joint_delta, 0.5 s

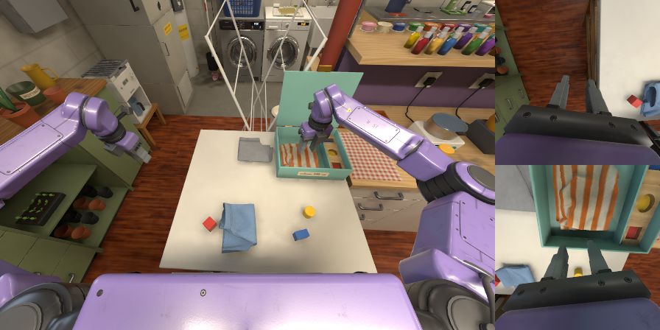R joints 82 49 102 94 45 118 -7, 541 -231 161, 1 0 -100, 20 -98 0, 38. L joints 88 79 99 110 55 108 -22, 479 373 192, 13 -4 -99, -31 -95 -1, 33. Torso joints 805. Base. Head 0 55. Camera 122 0 650, 57 0 -82, 0 -100 0

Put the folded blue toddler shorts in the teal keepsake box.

R503505478658520491441509 B500500500 E501500
